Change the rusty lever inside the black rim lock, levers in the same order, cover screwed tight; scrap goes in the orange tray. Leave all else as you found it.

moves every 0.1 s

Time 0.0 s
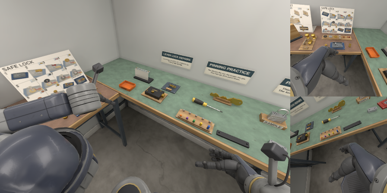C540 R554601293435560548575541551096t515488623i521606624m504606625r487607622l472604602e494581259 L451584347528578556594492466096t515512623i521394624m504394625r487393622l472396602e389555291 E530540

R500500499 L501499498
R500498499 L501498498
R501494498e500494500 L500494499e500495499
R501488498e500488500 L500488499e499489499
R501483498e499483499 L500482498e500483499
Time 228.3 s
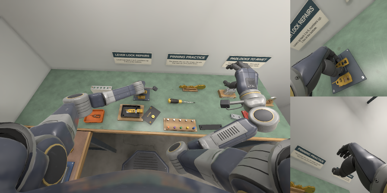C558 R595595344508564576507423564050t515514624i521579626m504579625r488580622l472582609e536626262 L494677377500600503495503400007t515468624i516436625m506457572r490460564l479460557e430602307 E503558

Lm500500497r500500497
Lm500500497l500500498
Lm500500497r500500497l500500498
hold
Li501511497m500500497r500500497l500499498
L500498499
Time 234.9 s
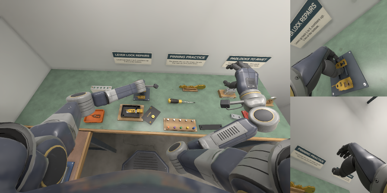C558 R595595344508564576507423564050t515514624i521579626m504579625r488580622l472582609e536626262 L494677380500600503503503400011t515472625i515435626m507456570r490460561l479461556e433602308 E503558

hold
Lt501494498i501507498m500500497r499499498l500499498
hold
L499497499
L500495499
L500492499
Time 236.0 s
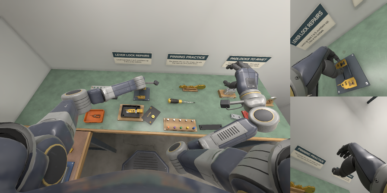C558 R595595344508564576507423564050t515514624i521579626m504579625r488580622l472582609e536626262 L494668380500600503503503400012t515473624i515436625m507456566r490459559l479459554e430599309 E503558

L493496483500501500500
L487499470500502500500
L482500459500502500500e469510477
L478500449500502500500e465510471
L476500445500503500500e464509466
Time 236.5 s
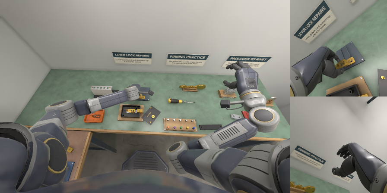C558 R595594344508564576507423564050t515514624i521579626m504579625r488580622l472582609e536626262 L485668359501600504499504400012t515473624i515436625m507456566r490459559l479459554e416603299 E503558

L476500445500503500500e466507464
L478500448499503500500e470502466
L483501457e476499473
L487501468499502501500
L492502481
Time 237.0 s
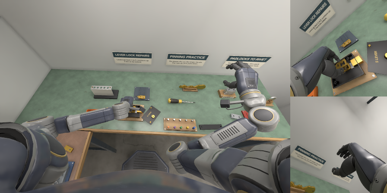C558 R595594344508564576507423564050t515514624i521579626m504579625r488580622l472582609e536626262 L476668337501600503495503400012t515473624i515436625m507456566r490459559l479459554e401605282 E503558

L496503492
L499506497
L500507498
L500505499
L500503499
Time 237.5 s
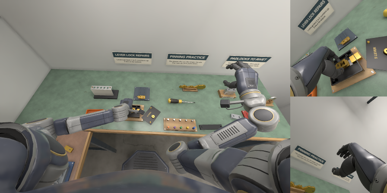C558 R595594344508564576507423564050t515514624i521579626m504579625r488580622l472582609e536626262 L475671336500600503495503400012t515473624i515436625m507456566r490459559l479459554e401605281 E503558

hold
L500500499
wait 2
L500500499500498500500
L500501499501497500500
hold
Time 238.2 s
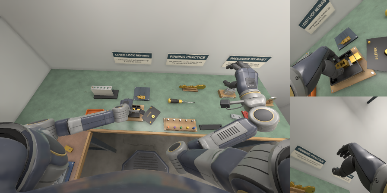C558 R595594344508564576507423564050t515514624i521579626m504579625r488580622l472582609e536626262 L475671336500600503497503400012t515473624i515436625m507456566r490459559l479459554e401606280 E503558

L500501499
L500501499
L500502499
L500504499
L500504499
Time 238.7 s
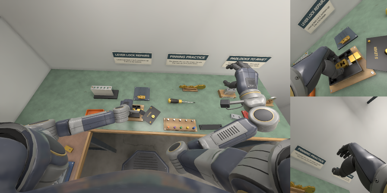C558 R595594344508564576507423564050t515514624i521579626m504579625r488580622l472582609e536626262 L475673336500600503498503400012t515473624i515436625m507456566r490459559l479459554e402607280 E503558

L501504499
L500503499
L500502499
Lt501495499i500504499
Lt500498500i500501500
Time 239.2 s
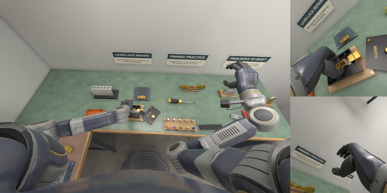C558 R595594344508564576507423564050t515514624i521579626m504579625r488580622l472582609e536626262 L475674336500600503497503400012t515473624i515435625m507456566r490459559l479459554e402607279 E503558

Lt500501500i500499500
Lt500502500i500498500
Lt500503500i500497500
Lt500503500i500497500
Lt500501500i500497500m500500502r500500502l500500501
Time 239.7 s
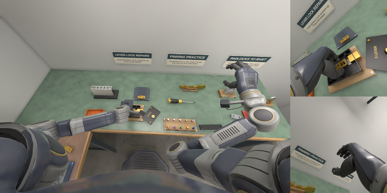C558 R595594344508564576507423564050t515514624i521579626m504579625r488580622l472582609e536626262 L475674336500600503497503400017t515476624i515432626m507456566r490459559l479459554e402607279 E503558

Lm500500505r500500503
Lm499500506r500500504l500500502
Lm499500505
Lr500500502l500500502
Lm500500502r500500502
Lr500500502l500500502
